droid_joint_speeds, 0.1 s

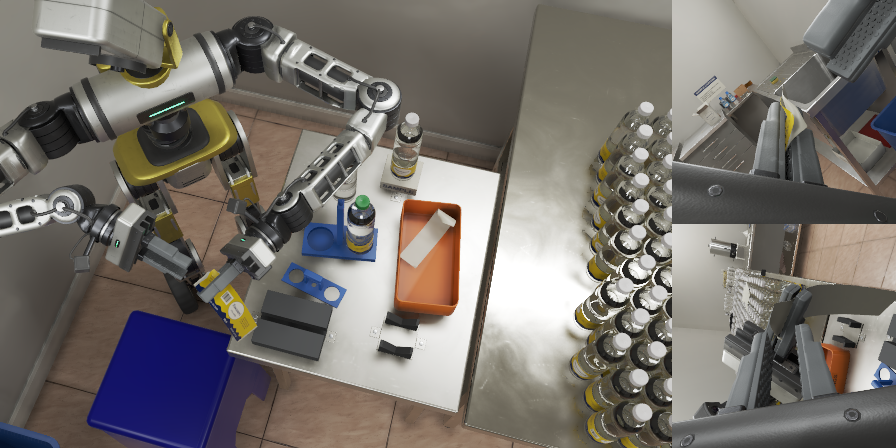R joints 111 64 -88 135 53 -43 -57, 457 -102 378, 79 55 -27, 6 -51 -86, 20. L joints 92 33 -88 100 -31 4 -107, 512 -83 355, 34 -94 0, -60 -22 -77, 2. Torso joints 480. Base. Camera 932 -62 1393, -38 20 -90, 47 88 0

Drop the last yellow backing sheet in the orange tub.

[0.29, -0.56, 0.15, -0.38, 0.76, -0.97, 0.71, 0.82, 0.00, 0.00, 0.00, 0.00, 0.00, 0.00, 0.00, 1.00, 0.000, 0.000, 0.000, 0.00]
